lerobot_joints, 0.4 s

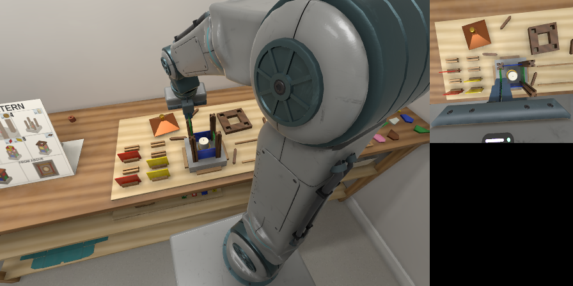R joints -23 0 -9 121 -6 45 21, 466 78 247, 26 -2 -97, -7 -100 0, 3. Torso joints 527. Camera -4 128 682, 59 -18 -78, -29 -96 0
{"j1.pos": -22.7, "j2.pos": -0.1, "j3.pos": -9.4, "j4.pos": 120.5, "j5.pos": -6.4, "j6.pos": 45.5, "j7.pos": 21.1, "grip.pos": 3, "t1.pos": 527.1}

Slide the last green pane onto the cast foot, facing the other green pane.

{"j1.pos": -22.2, "j2.pos": 2.5, "j3.pos": -9.8, "j4.pos": 118.9, "j5.pos": -3.8, "j6.pos": 47.7, "j7.pos": 18.5, "grip.pos": 0, "t1.pos": 527.1}
